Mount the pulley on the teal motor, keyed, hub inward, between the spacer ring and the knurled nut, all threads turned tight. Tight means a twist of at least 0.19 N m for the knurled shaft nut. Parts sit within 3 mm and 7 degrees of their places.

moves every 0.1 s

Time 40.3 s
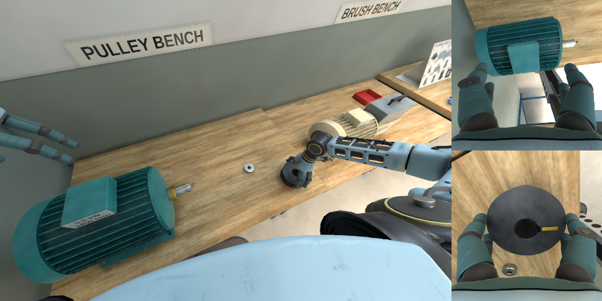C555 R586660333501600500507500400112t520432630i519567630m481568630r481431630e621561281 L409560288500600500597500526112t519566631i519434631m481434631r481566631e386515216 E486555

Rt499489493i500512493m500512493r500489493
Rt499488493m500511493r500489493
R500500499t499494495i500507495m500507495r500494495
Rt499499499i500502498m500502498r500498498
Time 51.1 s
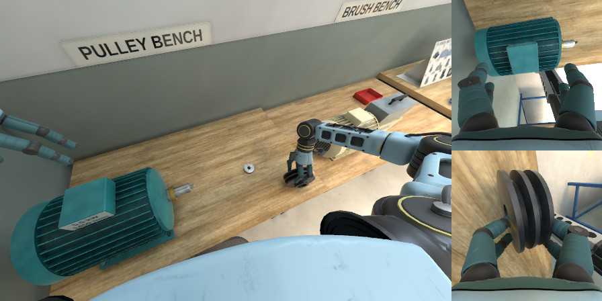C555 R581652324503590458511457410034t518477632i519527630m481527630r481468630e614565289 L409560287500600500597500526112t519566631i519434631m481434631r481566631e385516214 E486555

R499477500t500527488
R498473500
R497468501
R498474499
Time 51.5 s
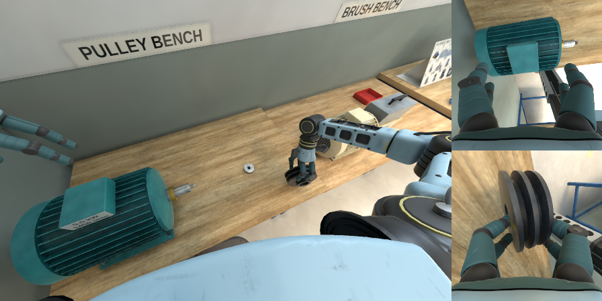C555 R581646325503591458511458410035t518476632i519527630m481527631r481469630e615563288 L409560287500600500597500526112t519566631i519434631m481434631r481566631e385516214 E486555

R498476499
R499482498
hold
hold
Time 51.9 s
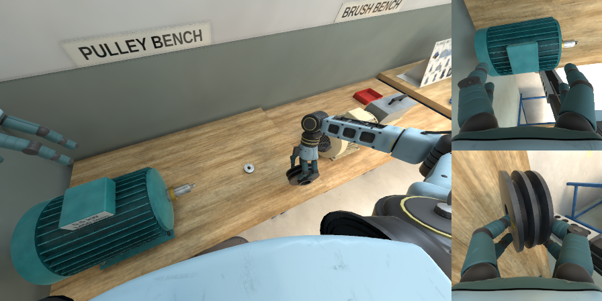C555 R581643324504591458511458410035t518476633i519527630m481527631r481469630e616561287 L409560287500600500597500526112t519566631i519434631m481434631r481566631e385516214 E486555

hold
hold
R488489500500504498500
R477488500500509498500
R464487500500514498500
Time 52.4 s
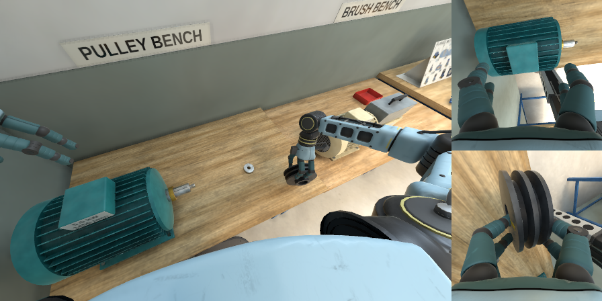C555 R577643324501591458505458410035t518476633i519527630m481528631r481469630e615562288 L409560287500600500597500526112t519566631i519434631m481434631r481566631e385516214 E486555

R456487501500518498500
R451478503500520498500
R449478503500521499500
R449479503500522499500
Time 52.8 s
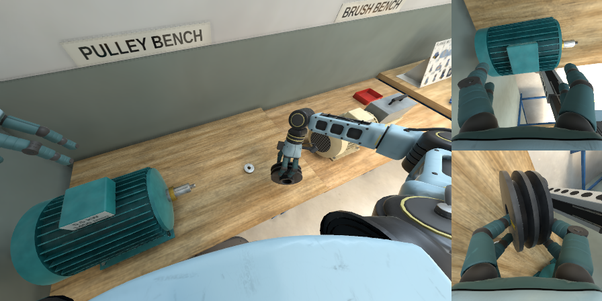C555 R561639325491591459483458411035t518476633i519527630m481528631r481469630e613564292 L409560287500600500597500526112t519566631i519434631m481434631r481566631e385516214 E486555

R450485501500522499500
R449495499499522498500
R450486500499522498500e484508516
R449485500499522499500e483507516
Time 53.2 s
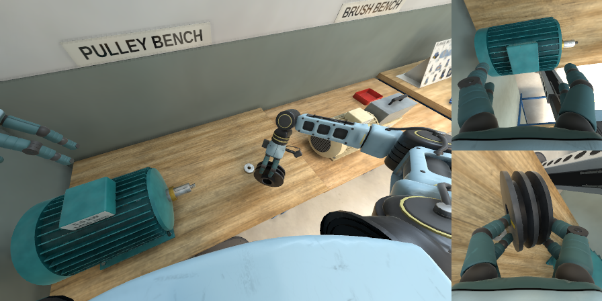C555 R543639326481590462460457419037t518475633i519527630m481528631r481470630e609567296 L409560287500600500597500526112t519566631i519434631m481434631r481566631e386516214 E486555

R449481501500522499500e484505515
R449485500500522499500e482505516
R450486500499522499500e480507516
R450486500499522500500e479507516
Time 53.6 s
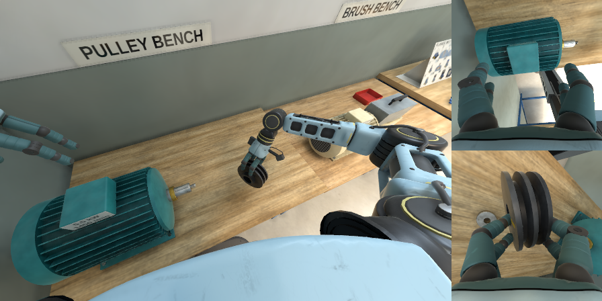C555 R526637326472591469440458432037t518474633i519527630m481528631r481470630e604570300 L410560287500600500597500526112t519566631i519434631m481434631r481566631e386516214 E486555

R450486500499522500500e477508516
R449487499499521500500e475509516
R448487497499521500500e473507517
R448487492499518500500e471506517
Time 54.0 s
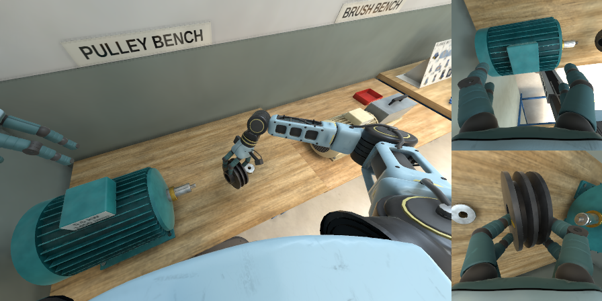C555 R508636326465591477424458450037t518474633i519527630m481528631r481470630e597573304 L410560287500600500597500526112t519566631i519434631m481434631r481566631e386516214 E486555

R448487488499515500500e469507516
R450487483499512501500e467508515
R452489481499509501500e467507513
R460489482499506501500e470505511
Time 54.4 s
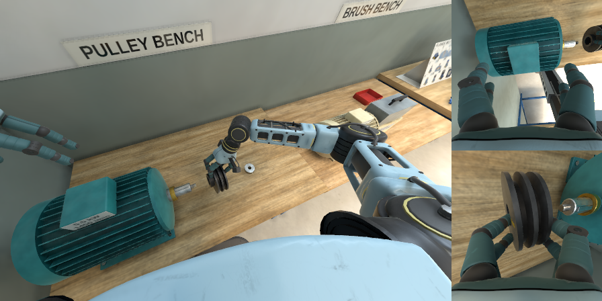C555 R491636321462591482418458461037t518474633i519528630m481528631r481470630e587577309 L410560287500600500597500526112t519566631i519434631m481434631r481566631e387516214 E486555

R470489485499504501500e475503509
R483489491e484501506
R494489495499501501500e492499504
Re496498502
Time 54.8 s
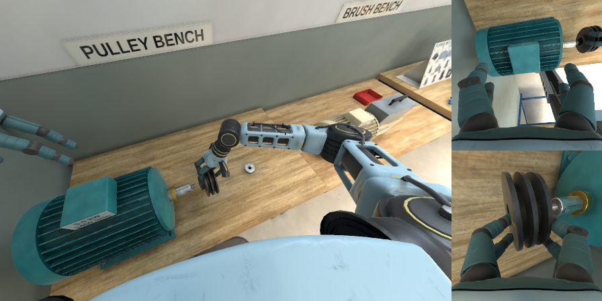C555 R484636318461591484417458464037t518474633i519528631m481528631r481470630e581578311 L410560287500600500597500526112t519566631i519434631m481434631r481566631e387516214 E486555

hold
hold
R501488497499500498500
R500487497498500496500
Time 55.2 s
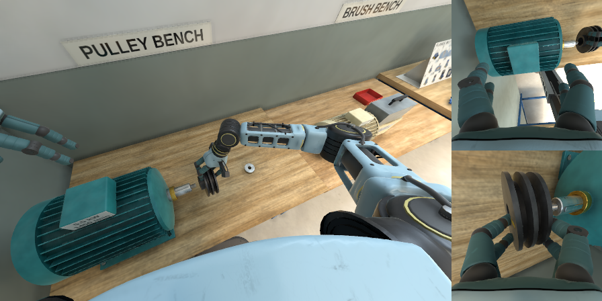C555 R484635318462591484417458464037t518474633i519528631m481528631r481470630e580578311 L410560287500600500597500526112t519566631i519434631m481434631r481566631e387516214 E486555

R499485496498501495500
R499484496498501494500
R499485496498501495500
R501487497498500496500
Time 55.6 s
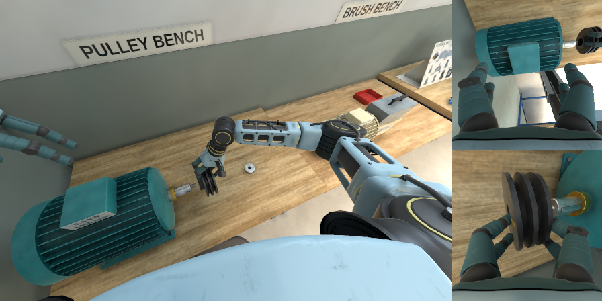C555 R483634317467593484414464465037t518474633i519528631m481528631r481471630e577577313 L410560287500600500597500526112t519566631i519434631m481434631r481566631e387516214 E486555

R502488498
R502489498497500499500
hold
Ri500469488m500475490r500527490
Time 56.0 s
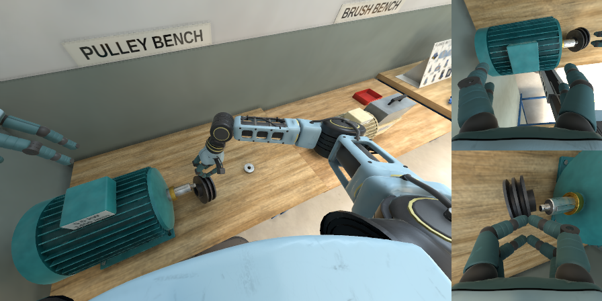C555 R483630318468593482414464465000t518497624i519508625m481506624r481494624e575576314 L410560288500600500597500526112t519566631i519434631m481434631r481566631e386516215 E486555

R500511498499500499500t500515495i500485494m500488495r500513495
R500511499500500499500t500492507i500507507m500509508r500491508
Rt500493506m500508507r500492507
R502501499t500496505i500504505m500506506r500494506
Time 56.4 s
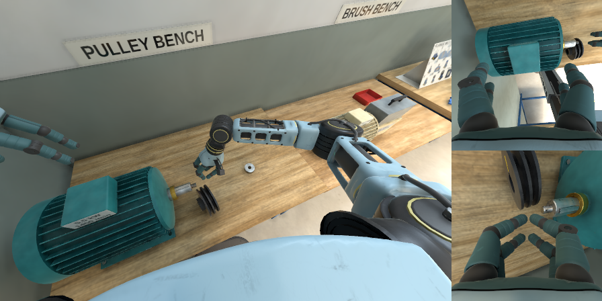C555 R483633318469593482413464465005t518492630i519513630m481511630r481489630e575577314 L410561288500600500597500526112t519566631i519434631m481434631r481566631e387515215 E486555

Rt500501502i500499502m500500503r500500503
Rt500504501i500496501m500497501r500503501
R501499499i500495500m500495500r500505500
Ri500494500m500494500r500506500
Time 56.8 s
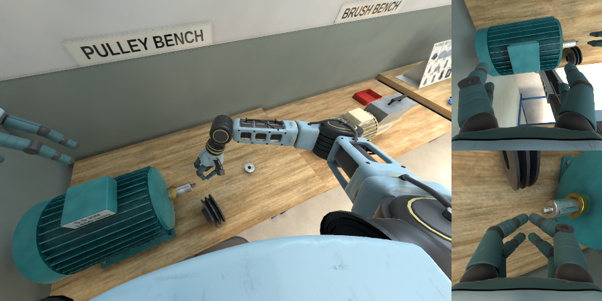C555 R483633318469593482413464465000t518495631i519511632m481509631r481491631e575577314 L410560288500600500597500526112t519566631i519434631m481434631r481566631e387516216 E486555

Ri500494500m500495500r500505500
Rt501501499i500495499r500503499
Rt501510495i500485493m500486493r500514493
Rt500507497i500491496m500491496r500509496
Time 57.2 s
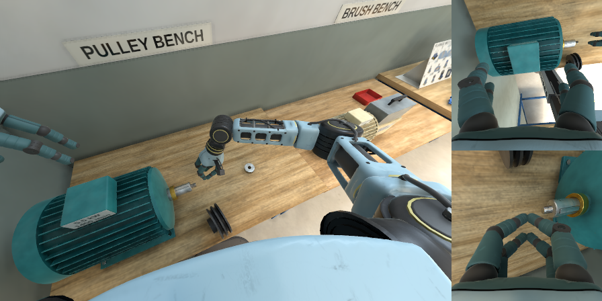C555 R483633318469593482413464465000t519496631i519507631m481506631r481494631e575577314 L410560288500600500597500526112t519566631i519434631m481434631r481566631e387516215 E486555

Rt500504498i500495497m500495497r500505498
Rm500497498r500504498
R501500499t500503499r500504498
Ri500495498
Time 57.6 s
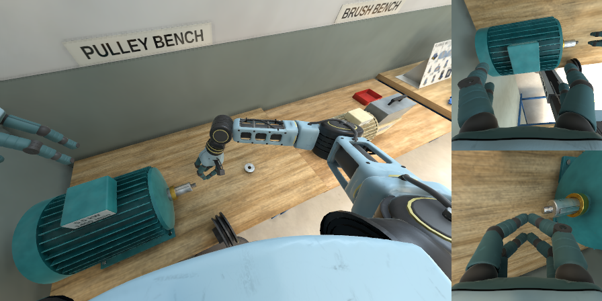C555 R483633318469593482413464465000t519496631i519508631m481507631r481494631e575577314 L410560288500600500597500526112t519566631i519434631m481434631r481566631e387516215 E486555

Rt500502499i500495498
R501499499
hold
hold
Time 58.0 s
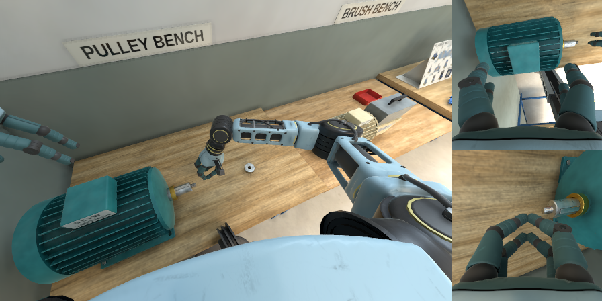C555 R483633318469593482413464465000t519495631i519508631m481507631r481494631e575577314 L410560288500600500597500526112t519566631i519434631m481434631r481566631e387515215 E486555

Rr500503498
Ri500496498
hold
hold
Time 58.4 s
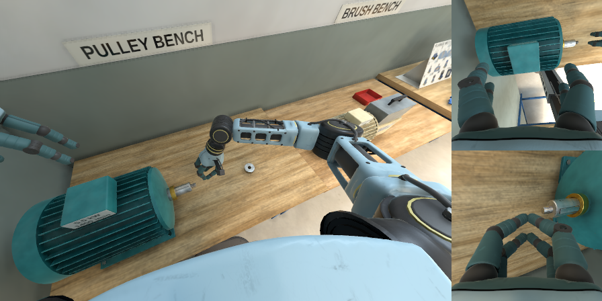C555 R483633318469593482413464465000t519496631i519508631m481506631r481493630e575577314 L409560288500600500597500526112t519566631i519434631m481434631r481566631e387515215 E486555

hold
hold
L500500499
Rm500497498
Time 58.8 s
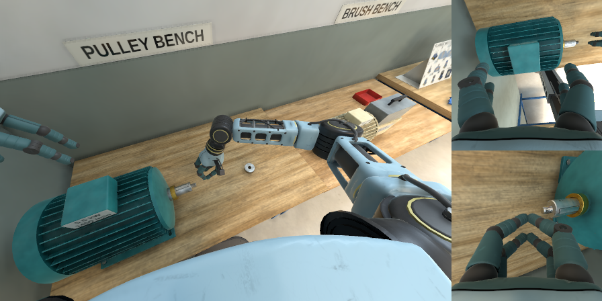C555 R483633318469593482413465465000t519496631i519508631m481506631r481493630e576577314 L410560288500600500597500526112t519566631i519434631m481434631r481566631e387515216 E486555

hold
Rt500502499
hold
hold
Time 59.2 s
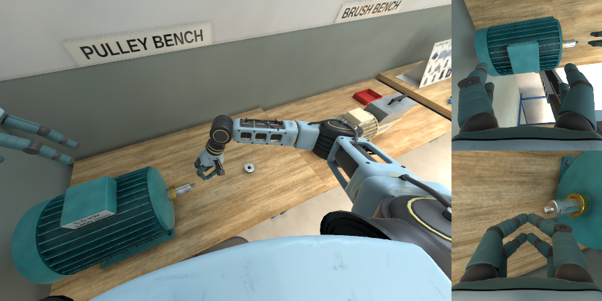C555 R483633318469593482413464465000t519495631i519508631m481507630r481494630e575577314 L409560288500600500597500526112t519566631i519434631m481434631r481566631e386515215 E486555

hold
hold
hold
hold
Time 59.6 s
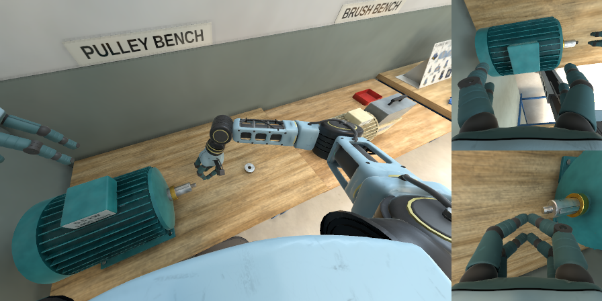C555 R483633318469593482413464465000t519495631i519508631m481507630r481494630e575577314 L410560288500600500597500526112t519566631i519434631m481434631r481566631e387515215 E486555

Rt500501499
hold
hold
Rt500502499i500497498
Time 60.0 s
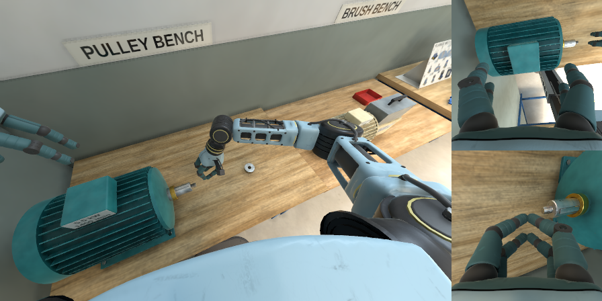C555 R483633318469593482413464465000t519495631i519508631m481507630r481494630e575577314 L410560288500600500597500526112t519566631i519434631m481434631r481566631e387515215 E486555

hold
hold
hold
hold
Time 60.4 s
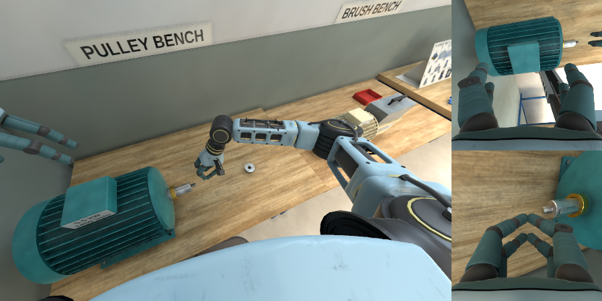C555 R483633318469593482413464465000t519495630i519508630m481507630r481494630e575577314 L410560288500600500597500526112t519566631i519434631m481434631r481566631e387515215 E486555

hold
hold
hold
hold
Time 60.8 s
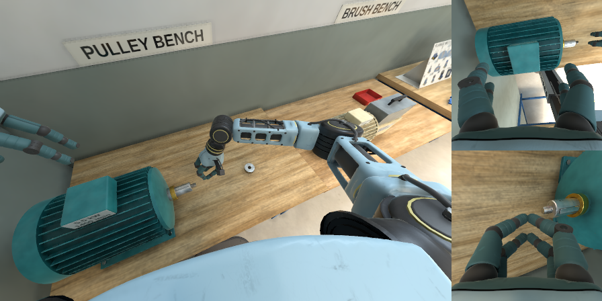C555 R483633318469593482413464465000t519495630i519508630m481507630r481494630e575577314 L410560288500600500597500526112t519566631i519434631m481434631r481566631e387515215 E486555

Ri500496499
hold
hold
hold
hold
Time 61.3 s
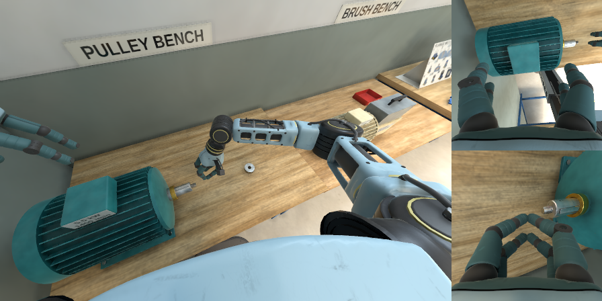C555 R483633318469593482413464465000t519495630i519508631m481507630r481494630e575577314 L410560288500600500597500526112t519566631i519434631m481434631r481566631e387515215 E486555

R512494504501497501500t500499500i500500499m500500501r500500501
R524487509502493501500t500476506i500522505m500522506r500478506
R539480514503488502500t500450503i500552502m500552503r500451504
R549477515504485503500t500437496i500561497m500558498r500436496
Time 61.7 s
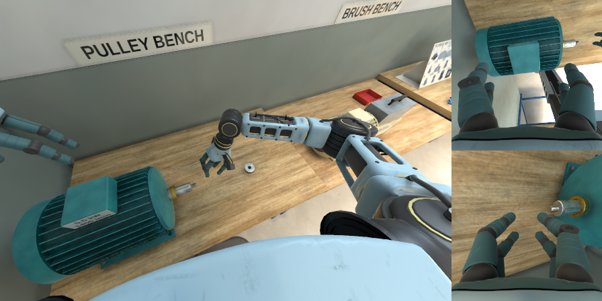C555 R491629321469593481417464457055t519464636i519535636m481534637r481468637e581574313 L410560288500600500597500526112t519566631i519434631m481434631r481566631e387515215 E486555

R557477511504484503500i500550492m500551491r500448491
R562479506504483503500t500473492r500469491
R564484498504483503500t500490496i500512495
R565488492504483503500m500506497
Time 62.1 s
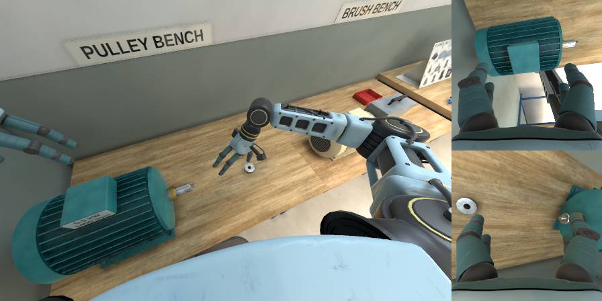C555 R512622323469593480429463439112t519427628i519573628m481572627r481427628e598569307 L410560288500600500597500526112t519566631i519434631m481434631r481566631e386516215 E486555

R565491488504484502500m500502499r500499499
R566491487504484502500t500501499i500500499
R566492486504484502500
R565492486504484502500
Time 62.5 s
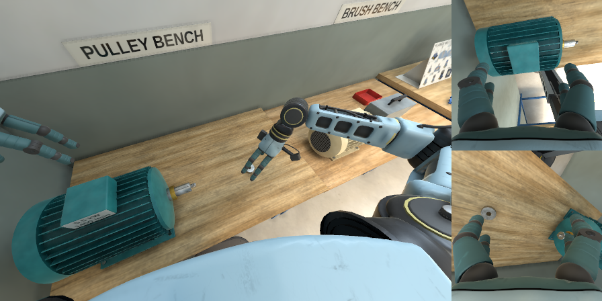C555 R535619320470593480444465425112t519427627i519573627m481573627r481427627e615561293 L409560288500600500597500526112t519566631i519434631m481434631r481566631e386515216 E486555

R565492486504484502500
R565492486503484502500
R565492486503484502500
R565492486503484502500
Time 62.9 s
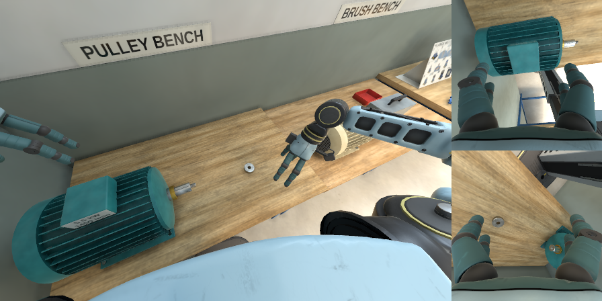C555 R557616315471593478460467414112t519427627i519573627m481573627r481427627e625550275 L409560288500600500597500526112t519566631i519434631m481434631r481566631e386515216 E486555

R565492486504484502500e510475453
R565492486504484502500
R563492487504484503500
R560492487503485502500
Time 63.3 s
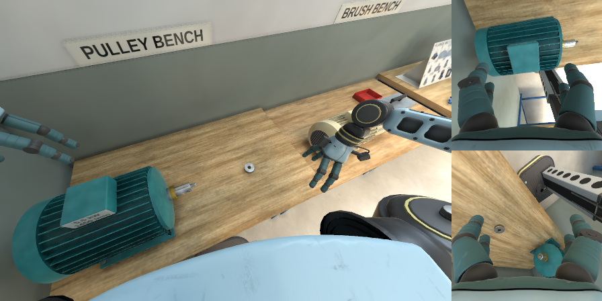C555 R580613312471593478479471407112t519427627i519573627m481573627r481427627e627541259 L409560288500600500597500526112t519566631i519434631m481434631r481566631e386515216 E486555

R550493489503487502500
R537495492502491501500
R522497495501494500500
hold
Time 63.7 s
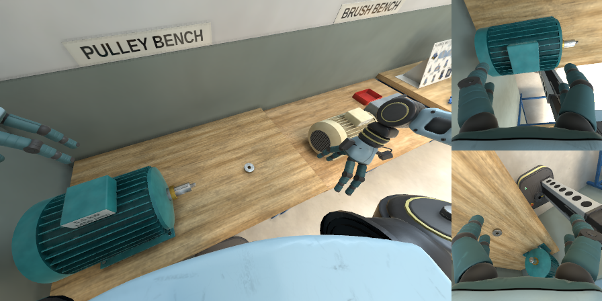C555 R592612309472593477489473404112t519427627i519573627m481573627r481427627e627538252 L409560288500600500597500526112t519566631i519434631m481434631r481566631e386515216 E486555

hold
hold
hold
hold
hold
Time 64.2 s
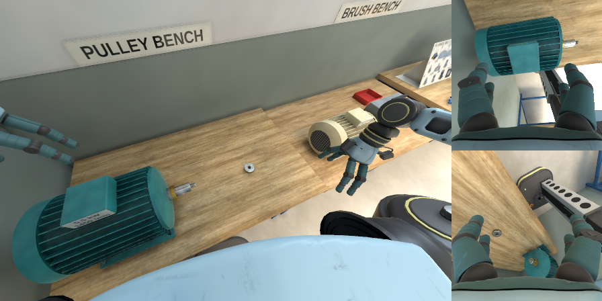C555 R592612309473593476490473404112t519427627i519573627m481573627r481427627e627537252 L409560288500600500597500526112t519566631i519434631m481434631r481566631e386515216 E486555

B498499501
B492496504
B483492509
B473487515
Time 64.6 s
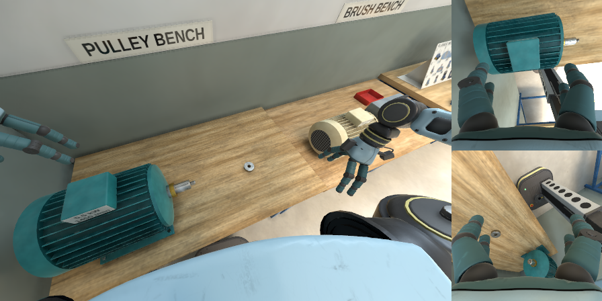C555 R593612308473593476489472404112t519427627i519573627m481573627r481427627e628537250 L410561288500600499597500526112t519566631i519434631m481434631r481566631e387515216 E486555

B464483520
B457479523
B450475526
B445472530
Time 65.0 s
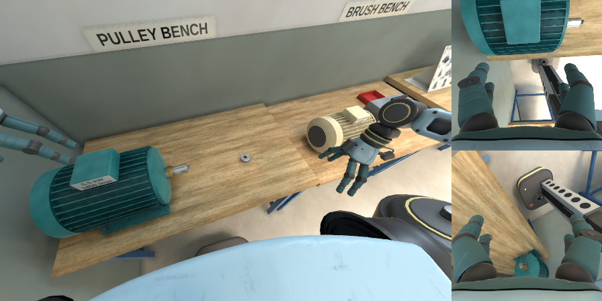C555 R592612309473593477489473404112t519427627i519573627m481573627r481427627e626537252 L410560288500600500597500526112t519566631i519434631m481434631r481566631e385516219 E486555

B441470533
B439469534
B437469534
B437469534
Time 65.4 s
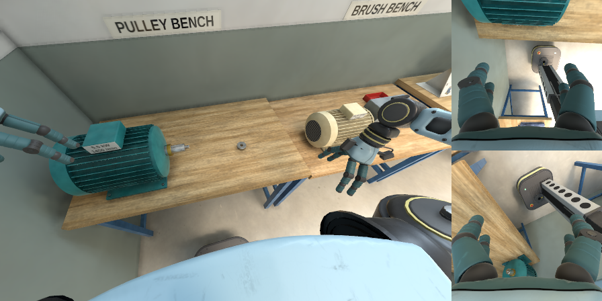C555 R592612309473593476489473404112t519427627i519573627m481573627r481427627e625537253 L409560288500600500597500526112t519566631i519434631m481434631r481566631e384515220 E486555

B438469533
B441470532
B446473530
B451476527
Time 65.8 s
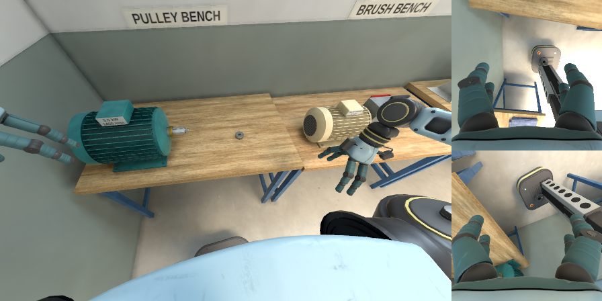C555 R592612310473593477490473404112t519427627i519573627m481573627r481427627e625538254 L409560289500600500597500526112t519566631i519434631m481434631r481566631e384515220 E486555

B457479523
B465483519
B474487514
B483491509
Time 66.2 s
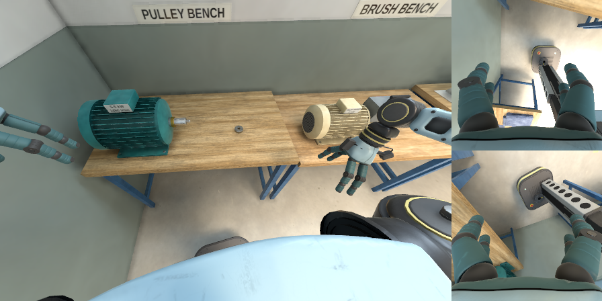C555 R592612310473593477490473404112t519427627i519573627m481573627r481427627e626538254 L409560289500600500597500526112t519566631i519434631m481434631r481566631e385515218 E486555

B492496505
hold
hold
hold
